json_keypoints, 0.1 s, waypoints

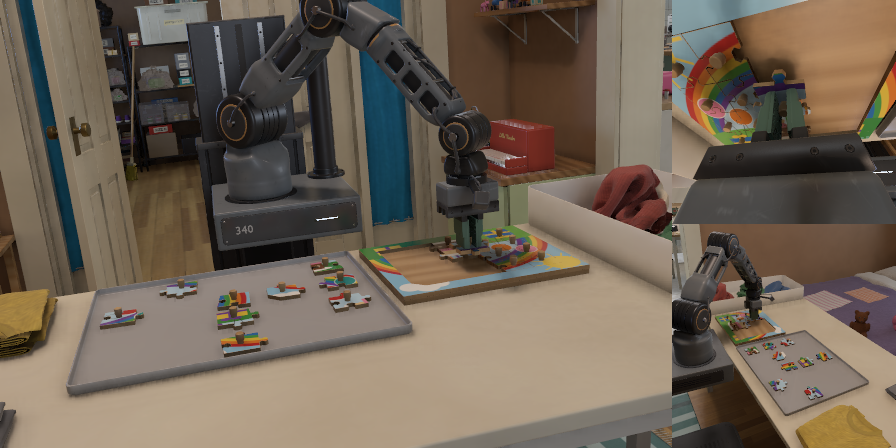R 442 333 58, 0 -1 -100, 4 -100 1, 11. Base. Camera 1554 -85 424, -95 16 -26, 19 98 -9
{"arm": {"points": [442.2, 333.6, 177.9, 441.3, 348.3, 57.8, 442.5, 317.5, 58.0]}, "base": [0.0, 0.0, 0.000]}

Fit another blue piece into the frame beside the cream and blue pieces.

{"arm": {"points": [442.2, 335.8, 175.7, 441.6, 345.6, 55.7, 442.4, 325.6, 55.7]}, "base": [0.3, 0.0, 0.000]}
